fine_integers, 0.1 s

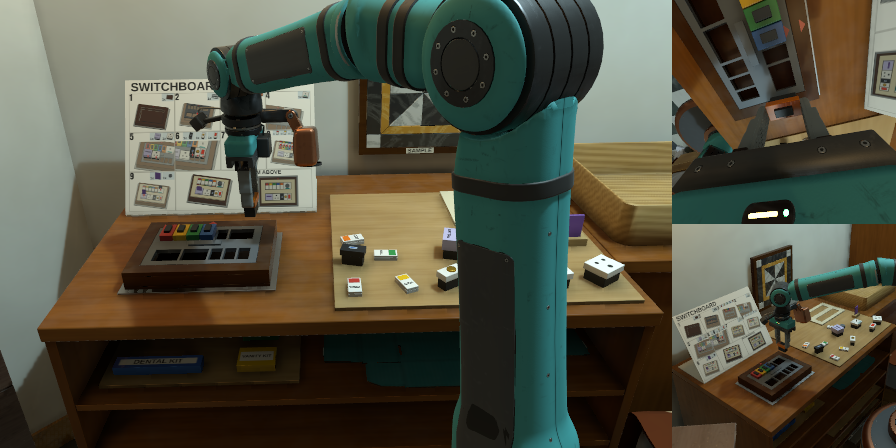R 526 417 904, 0 -1 -100, 100 8 0, 44. Camera -379 145 1318, 88 11 -46, 12 -99 -1
52641,41655,90395,21296,22991,-48,4385

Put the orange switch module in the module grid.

52342,46957,88609,20667,23707,11,3431
